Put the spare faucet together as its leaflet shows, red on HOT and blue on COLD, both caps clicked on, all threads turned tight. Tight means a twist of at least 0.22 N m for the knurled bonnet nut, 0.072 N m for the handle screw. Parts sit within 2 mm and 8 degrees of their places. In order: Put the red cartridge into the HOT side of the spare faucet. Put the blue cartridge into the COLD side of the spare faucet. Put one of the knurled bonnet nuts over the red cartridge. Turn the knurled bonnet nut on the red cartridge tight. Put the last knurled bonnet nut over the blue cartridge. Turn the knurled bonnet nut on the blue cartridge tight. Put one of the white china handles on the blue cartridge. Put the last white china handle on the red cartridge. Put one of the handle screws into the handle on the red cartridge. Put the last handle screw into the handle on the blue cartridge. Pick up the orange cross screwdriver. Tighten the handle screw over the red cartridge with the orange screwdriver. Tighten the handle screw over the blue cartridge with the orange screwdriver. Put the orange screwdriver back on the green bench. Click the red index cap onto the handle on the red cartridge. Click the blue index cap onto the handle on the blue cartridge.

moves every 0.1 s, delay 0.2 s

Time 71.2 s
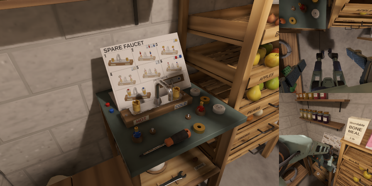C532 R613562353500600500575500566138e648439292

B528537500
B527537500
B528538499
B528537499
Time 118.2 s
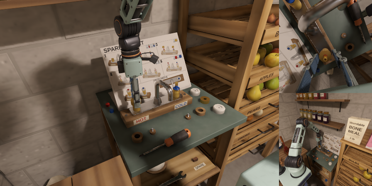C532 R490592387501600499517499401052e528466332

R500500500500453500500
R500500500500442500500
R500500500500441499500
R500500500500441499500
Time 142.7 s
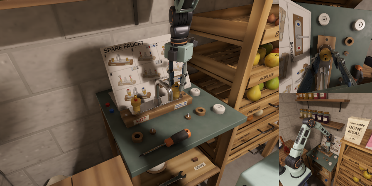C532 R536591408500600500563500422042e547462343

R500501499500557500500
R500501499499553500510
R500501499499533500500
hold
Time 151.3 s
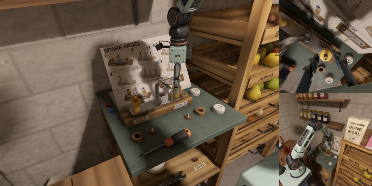C532 R535591408500600500514500599052e565461351

R500500500500443500500
R500501500500442500500
R500501500501443499500
R500500500501446500484
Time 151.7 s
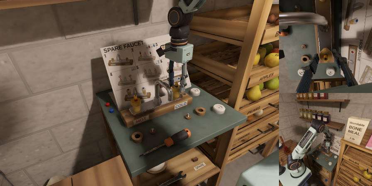C532 R536591408500600500432500574052e574463354

R500500500500466500500
R500500500500488500500
R499500500
hold
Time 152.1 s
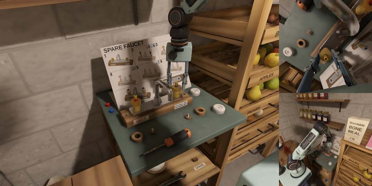C532 R535591408500600500402500519042e580465357

hold
R500500499500501500493
hold
hold
hold
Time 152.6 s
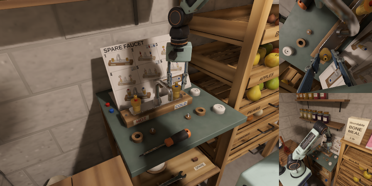C532 R535591408500600501402500520042e580465357

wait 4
R500500499499524500500
R500500499499549500500
R500500500499559500500
R500500500500558501504
R500500499500559500500
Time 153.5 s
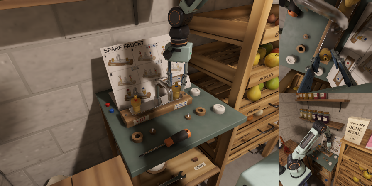C532 R535591408500600500415500553042e577464355

R500500499500559500500
R500500499500558500500
R500500499500558501500
R500500499500559501500
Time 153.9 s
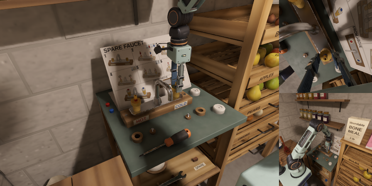C532 R535592408500600500488500599042e569462352

R500500499499558500500
R500500499499557500500
R500500499499559501500
R500500499499558501500
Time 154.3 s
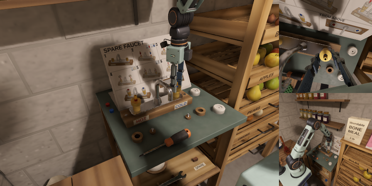C532 R535592408500600501569500572042e561461349

R500500499499559501500
R500500499499558501500
R500500499500558501500
R500500499500557500500
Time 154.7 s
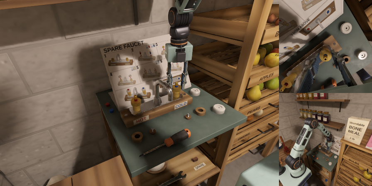C532 R536592408500600500600500491042e553461346

R500500499500558500500
R500500499500559501500
R500500499500558501500
R500500499500559501500
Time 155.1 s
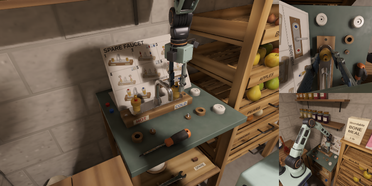C532 R536592408500600500556500417042e545462343

R500500499500554500510
R499500499499534500500
R500500500500511500500
R501500501
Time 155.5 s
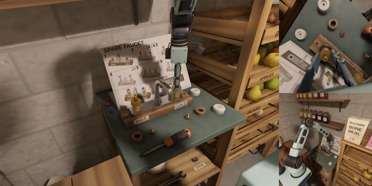C532 R536592408500600500473500404043e537465340

R500500500500495500500
R500500500500475500500
R500500500500453499500
R501500500500443499500
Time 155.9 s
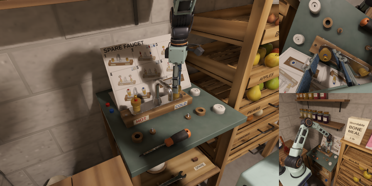C532 R535592408500600500466500406052e537465340

R500500501500443500500
R500500500500442500500
R500500500500442500500
R500500500500442500500
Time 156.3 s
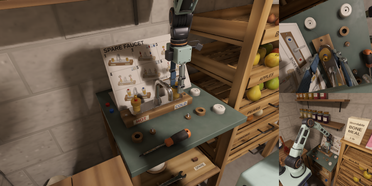C532 R536592408500600500542500409052e544463343

R500500501501441500500
R500500500501443500500
R500500499500442499500
R500500500500443499500
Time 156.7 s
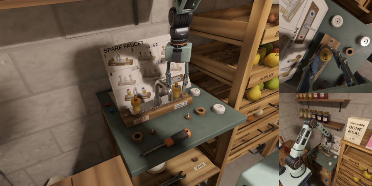C532 R535592408500600500597500476052e552461346

R500500500500441499500
R500500500500441500500
R500500500500442500500
R501500500500442500500
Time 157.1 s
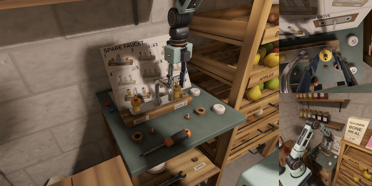C532 R535592408500600500580500561052e560461349

R500500500500442499500
R500500500500443499500
R500500500500441500500
R500500500500441500500
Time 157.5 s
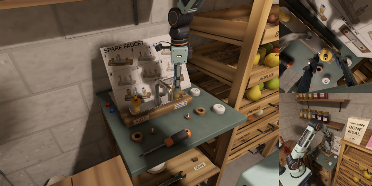C532 R536592408500600500504500600052e568462352

R500501500500443500500
R500500500500442500500
R501500500501446500484
R500500500501467500500
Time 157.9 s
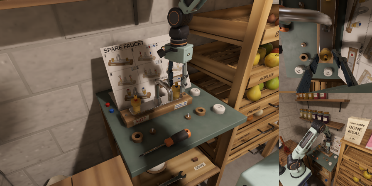C532 R535592408500600500425500566052e576464355

R500500500500489500500
hold
hold
R500500499500500500493
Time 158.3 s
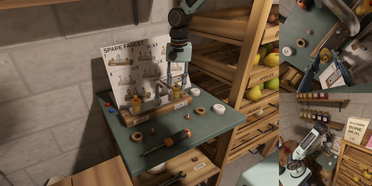C532 R535592408500600500402500519042e581466357

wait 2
R500500499500524500504
R500500499500548500500
R500500499499555500500
R500500500499557501500
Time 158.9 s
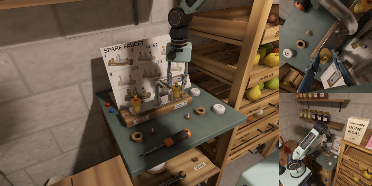C532 R535592408500600500406500534042e579465356

R500500499500558501500
R500500499500556500500
R500500499500557500500
R500500499500556500500
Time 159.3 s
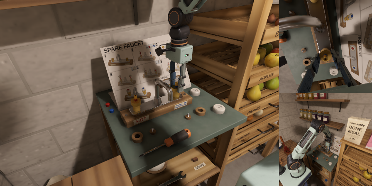C532 R535592408500600500463500593042e572463353

R500500499499556500500
R500500499499556501500
R500500499500557501500
R500500499499556500500
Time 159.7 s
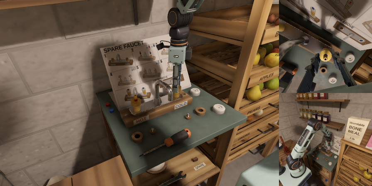C532 R535592408500600500545500589042e564461350

R500500499499556500500
R500500499499557501500
R500500499500556501500
R500500499500556501500
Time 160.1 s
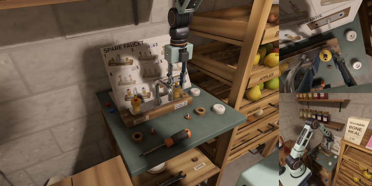C532 R536592408500600500597500523042e556461347

R500500499499556501500
R500500499499556501500
R500500499500556500500e478505492
R500500499500555500500
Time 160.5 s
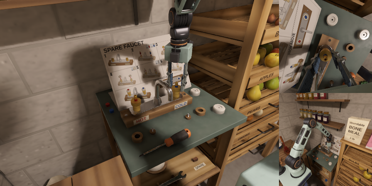C532 R536592408500600500581500441042e549462345

R500500499500549500500
R500500499500543500500
R500500499500540500500
R500500499500536500500
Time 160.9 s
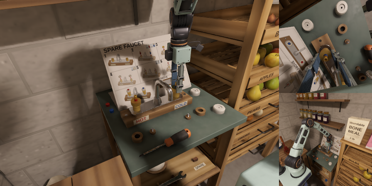C532 R536592408500600500513500401042e541464342

R500500499500522500500
hold
hold
R500500499500501500514
